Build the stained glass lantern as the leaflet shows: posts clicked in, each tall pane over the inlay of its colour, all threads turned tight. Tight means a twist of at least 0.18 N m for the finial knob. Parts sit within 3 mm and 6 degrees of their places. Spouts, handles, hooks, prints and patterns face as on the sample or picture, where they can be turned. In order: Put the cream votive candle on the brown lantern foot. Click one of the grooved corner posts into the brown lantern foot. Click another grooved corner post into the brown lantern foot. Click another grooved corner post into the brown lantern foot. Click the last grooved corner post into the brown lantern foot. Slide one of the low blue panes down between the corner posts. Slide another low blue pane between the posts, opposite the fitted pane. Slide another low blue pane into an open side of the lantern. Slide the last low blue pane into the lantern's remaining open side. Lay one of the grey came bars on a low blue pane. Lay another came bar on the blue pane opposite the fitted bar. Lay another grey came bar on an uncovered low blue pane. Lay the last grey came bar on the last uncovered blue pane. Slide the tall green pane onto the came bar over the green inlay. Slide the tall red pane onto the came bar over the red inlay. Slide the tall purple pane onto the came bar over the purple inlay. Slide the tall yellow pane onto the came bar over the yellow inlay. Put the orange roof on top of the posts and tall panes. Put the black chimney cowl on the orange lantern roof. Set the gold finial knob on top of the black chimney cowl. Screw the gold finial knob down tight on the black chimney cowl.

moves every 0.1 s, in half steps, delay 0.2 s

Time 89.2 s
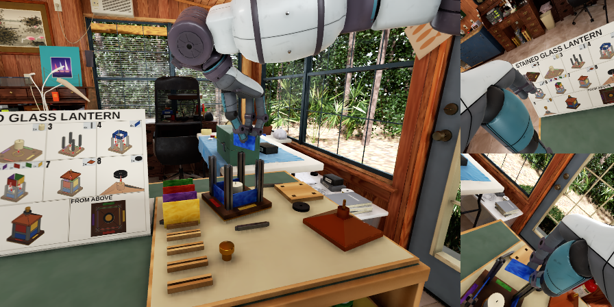C515 R511527398511599507583487554000t521549653i534566654m509568654e589464343 L409491315500600499557499418119t522514652i530370654m506370654e378490201

R509520509500508500500
R502506504
R500500500502500499500
hold
hold
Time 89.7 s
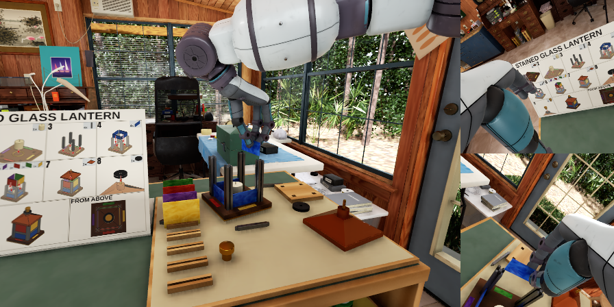C515 R514531402512599505589487545000t521549653i534566654m509568654e587464344 L409491315500600499557499418119t522514652i530370654m506370654e378490201

R497502499
R496506500
R496508500
R498508501
R503508501
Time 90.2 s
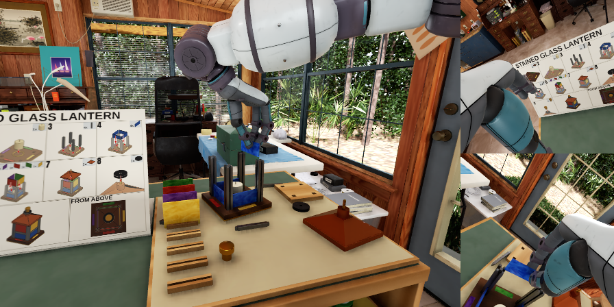C515 R514532401512599506588487545000t521549653i534566654m509568654e587464344 L409491314500600499557499418119t522514652i530370654m506370654e378490201

R504510500501500502500
R503512501
R500512500
R499508498
hold
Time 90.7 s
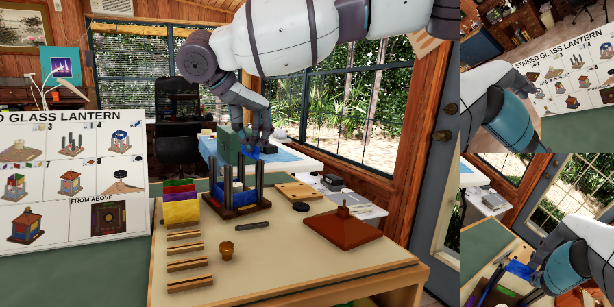C515 R514534402511599506589487544000t521549653i534566654m509568654e587465344 L409491314500600499557499418119t522514652i530370654m506370654e378490201

R500500500
hold
R500504500
R500520500498500501500
R500540500497500504500
R501552502
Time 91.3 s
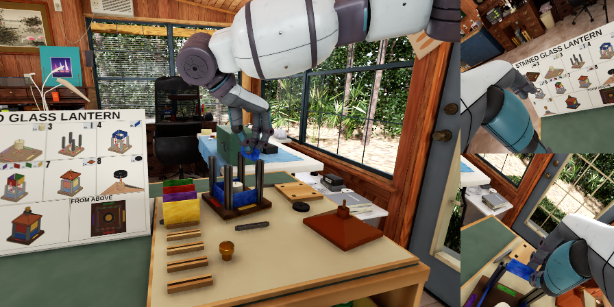C515 R514536401511599506589487545000t521549653i534566655m509568654e587465344 L409491314500600499557499418119t522514652i530370654m506370654e378490201

R501556502499500503500
R500558500497500504500
R500558500498500505500e506530512
R502554499e508530511
R503550501497500504500
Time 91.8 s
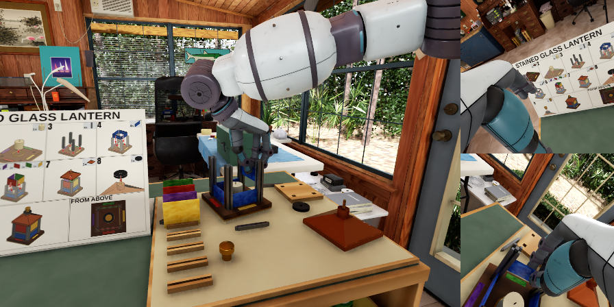C515 R514549401509600504589490545000t521549653i534567655m509568654e587471347 L409491314500600499557499418119t522514652i530370654m506370654e378490201

R501538502497500504500
R500526500497500504500t502512496i498493498m500495498
Rt501504499i499498499m500498499
R500502500t500499500i500501500m500501500
hold
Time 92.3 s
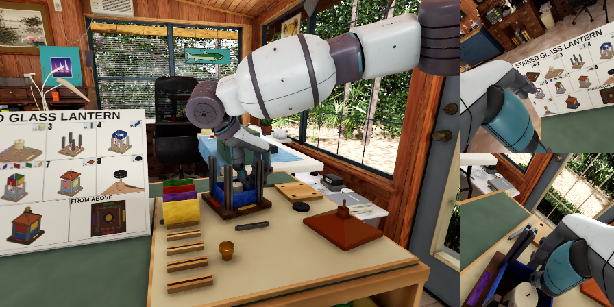C515 R514561401505600502589494545000t521549653i534567655m509568654e588477349 L409491314500600499557499418119t522514652i530370654m506370654e378490201

Ri500501500m500501500
Rt500499500i500501500m500501500
Ri500502500m500502500
hold
Ri500501500
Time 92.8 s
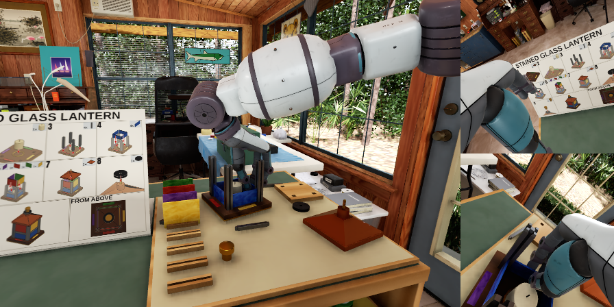C515 R514561401505600502589494545002t521547653i534569655m509570654e589477349 L409491314500600499557499418119t522514652i530370654m506370654e378490201

Rm500499500
hold
hold
R500482500
R500462500
R500440500
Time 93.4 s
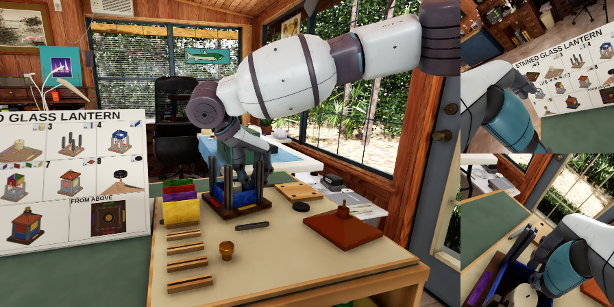C515 R514561401505600502589494545003t521546653i534570655m509570654e589477349 L409491314500600499557499418119t522514652i530370654m506370654e378490201

R499430498t500499500i500501500m500501500
R499426498
R500430500e508478489
R501444502t501499500
R501462502500500500500
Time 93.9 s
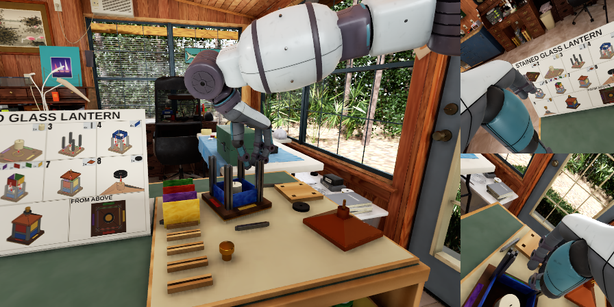C515 R514543401505600502589494545005t521546653i534571655m509571654e590470346 L409491314500600499557499418119t522514652i530370654m506370654e378490201

R500480500
hold
hold
hold
hold
Ri500501500
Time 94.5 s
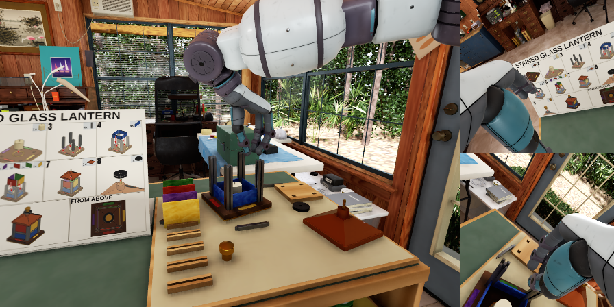C515 R514536401505600502589495545006t522545653i534571655m509571654e591467345 L409491314500600499557499418119t522514652i530370654m506370654e378490201

Rt499494502i500509502m500497497
Rt499476504i499528504m498486482
Rt499456502i492545501m499480459
Rt501450497i493547496m500487448
Rt501463495i490532494m501498459
hold
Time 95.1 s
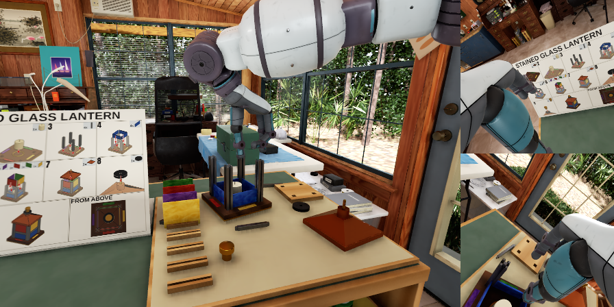C515 R514536401505600502589494545045t520514657i530606658m507552624e591467345 L409491314500600499557499418119t522514652i530370654m506370654e378490201

Ri495505498
hold
hold
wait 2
R503504505500498500500t500506501i500491502
R505508509500494500500t500510501i500487502
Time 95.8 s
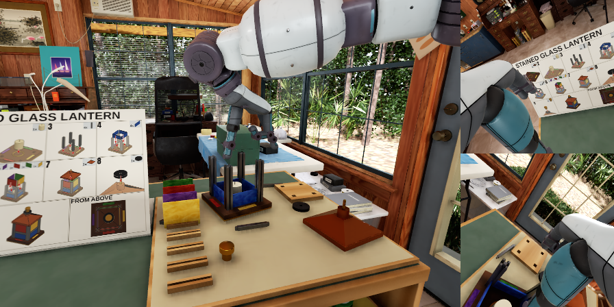C515 R514536401505600502589494545085t521486652i521629653m508554594e591467345 L409491314500600499557499418119t522514652i530370654m506370654e378490201

R508510511500490500500t500512501i500485502
R508510511500488500500t500511500i500488500
R507510514500486500500t500511500i500489500
R509512513502486499500t500511500i500489497
R510514515502484499500t500510499i501489492
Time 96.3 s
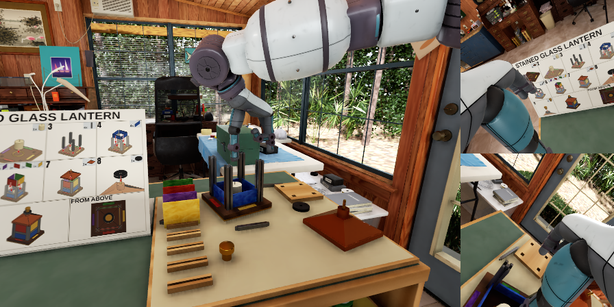C515 R516538404505600503585494552062t522501653i521611655m508554594e593468345 L409491314500600499557499418119t522514652i530370654m506370654e378490201

R510514515500482500500t500510493i502490486
R511514517500482500500t502512486i503491484
R511514517500484500500t502511483i502491489
R510514515502484499500t502506488i502491495
R510514515503482501500t500505492i501490498
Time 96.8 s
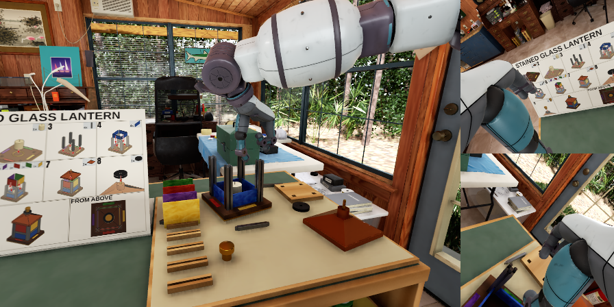C515 R519542408505600504576494565034t523519644i524593638m508554594e598469345 L409491314500600499557499418119t522514652i530370654m506370654e378490201

R510512515501482502500t500507496i501494499
R511512517500482500500t500510498i501494499
R510514515502482499500t500509500i500495500
R510514515502484499500t500507500i500496500
R511514517500484500500t500499500i500499500
